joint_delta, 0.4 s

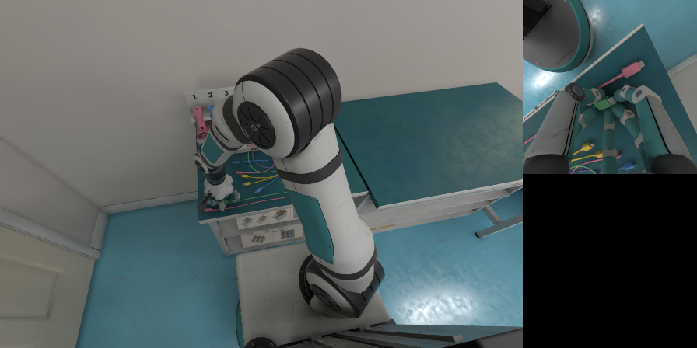R joints -35 26 122 0 32 35, 416 253 15, 0 0 -100, 100 0 0, 15, tips 0 -26 146, 23 -7 147, 7 8 147, -7 8 147, -29 -8 146. Torso joints 622. Base. Head -10 56. Camera 11 175 756, 55 -10 -83, -17 -99 0

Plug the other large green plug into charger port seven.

R500494504503502500485t500500500i499500500m494493501r506493501l499498501 B500500500
